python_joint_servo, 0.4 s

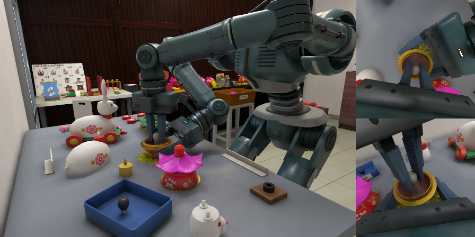R joints 91 -8 -126 88 -150 88 128, 540 44 22, 91 -16 -39, -16 -99 1, 84. L joints 97 12 -106 70 -78 79 88, 535 43 56, -1 0 -100, -54 84 1, 18. Torso joints 256. Base. Camera 798 576 262, -51 -82 -26, -85 53 -3
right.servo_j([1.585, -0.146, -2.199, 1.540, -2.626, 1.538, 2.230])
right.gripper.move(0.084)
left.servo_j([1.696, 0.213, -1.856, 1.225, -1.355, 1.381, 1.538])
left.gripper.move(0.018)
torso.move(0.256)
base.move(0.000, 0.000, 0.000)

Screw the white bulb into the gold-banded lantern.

right.servo_j([1.586, -0.149, -2.199, 1.547, -2.628, 1.546, 2.234])
right.gripper.move(0.074)
left.servo_j([1.683, 0.217, -1.832, 1.225, -1.383, 1.391, 0.643])
left.gripper.move(0.011)
torso.move(0.255)
